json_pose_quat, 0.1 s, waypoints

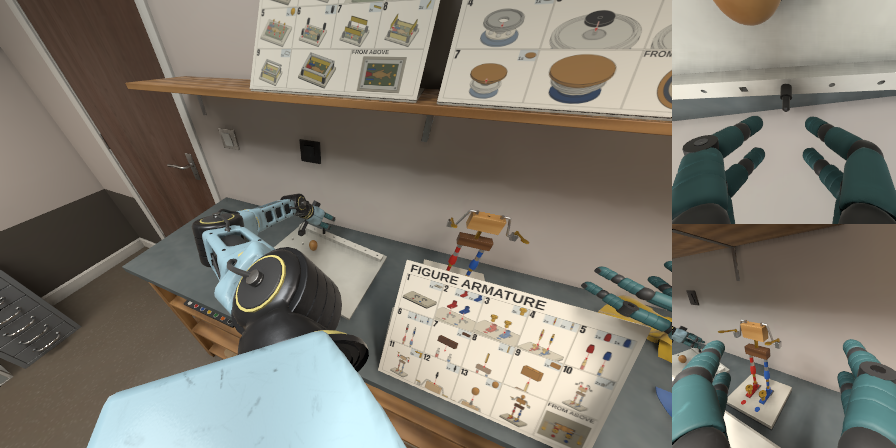R 642 163 337, 21 97 -8, 98 -21 0, 112, tips 19 -66 131, 19 66 131, -19 66 131, -19 -66 131. L 257 795 89, 58 39 -72, -57 82 -1, 40, tips 18 28 131, 19 -28 131, -19 -28 131, -19 28 131. Base. Head 72 38. Camera 79 85 652, 24 75 -62, 95 -30 0
{"right": {"position": [0.642, 0.163, 0.337], "rotation": [0.428, -0.572, -0.461, -0.526], "gripper": 0.112, "thumb": [0.019, -0.066, 0.131], "index": [0.019, 0.066, 0.131], "middle": [-0.019, 0.066, 0.131], "ring": [-0.019, -0.066, 0.131]}, "left": {"position": [0.257, 0.795, 0.089], "rotation": [0.359, -0.276, 0.885, 0.107], "gripper": 0.040, "thumb": [0.018, 0.028, 0.131], "index": [0.019, -0.028, 0.131], "middle": [-0.019, -0.028, 0.131], "ring": [-0.019, 0.028, 0.131]}, "base": [0.000, 0.000, 0.000], "head": [1.264, 0.668]}

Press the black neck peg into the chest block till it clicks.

{"right": {"position": [0.642, 0.164, 0.337], "rotation": [0.425, -0.575, -0.458, -0.528]}, "left": {"position": [0.257, 0.795, 0.087], "rotation": [0.358, -0.275, 0.886, 0.107], "gripper": 0.039, "thumb": [0.018, 0.026, 0.131], "index": [0.019, -0.026, 0.131], "middle": [-0.019, -0.026, 0.131], "ring": [-0.019, 0.026, 0.131]}, "head": [1.258, 0.669]}
